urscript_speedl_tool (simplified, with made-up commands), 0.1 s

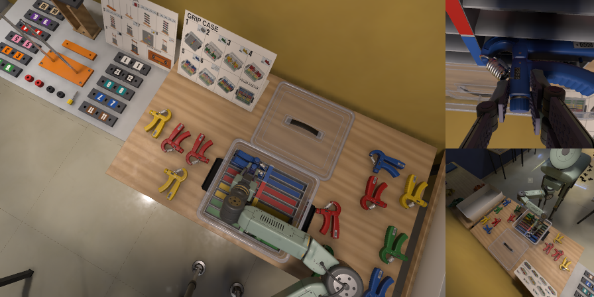R 115 972 152, 36 71 61, -89 7 45, 22. Base. Camera 1090, 0 97 24, 100 0 0

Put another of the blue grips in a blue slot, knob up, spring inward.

speedl(in_tool([0.047, 0.003, 0.043, 0.00, 0.00, 0.00]), a=5)
rq_move(227)
set_base([0.000, 0.000, 0.00])
